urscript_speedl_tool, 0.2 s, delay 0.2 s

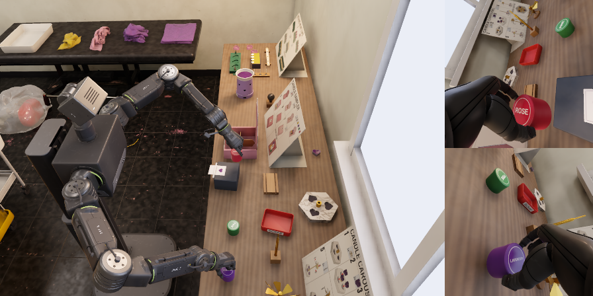R -34 1247 595, 19 96 -21, 74 0 68, 33, tips 13 8 105, 13 69 106, 5 37 53, -9 36 47, -18 35 43. L 18 1135 1119, 22 96 18, -66 0 75, 32, tips 13 -9 105, 13 -69 106, 5 -38 53, -9 -35 47, -18 -35 42. Base. Camera 1316, -3 70 71, 100 4 0

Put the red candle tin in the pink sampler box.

speedl(in_tool([0.000, 0.000, 0.000, 0.00, 0.00, 0.00]), a=5) # right
rq_move(199) # right
set_thumb([0.000, 0.000, 0.000]) # right
set_index([0.000, 0.000, 0.000]) # right
set_middle([0.000, 0.000, 0.000]) # right
set_ring([0.000, 0.000, 0.000]) # right
set_little([0.000, 0.000, 0.000]) # right
speedl(in_tool([-0.159, 0.123, 0.107, 0.03, -0.01, 0.05]), a=5) # left
rq_move(201) # left
set_thumb([0.000, 0.000, 0.000]) # left
set_index([0.000, 0.000, 0.000]) # left
set_middle([0.000, 0.000, 0.000]) # left
set_ring([0.000, 0.000, 0.000]) # left
set_little([0.000, 0.000, 0.000]) # left
set_base([0.000, 0.000, 0.00])
